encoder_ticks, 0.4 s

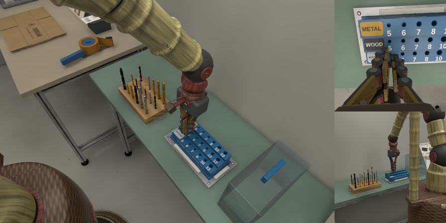R joints -9 19 27 92 0 41 -5, 593 88 962, -1 0 -100, 23 -97 0, 3. Torso joints 261. Camera 360 -275 1576, 25 59 -77, 92 -40 -1
1948,2267,2358,3100,2048,2520,1995,3,261

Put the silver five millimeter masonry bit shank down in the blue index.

1948,2267,2358,3100,2048,2520,1995,18,261
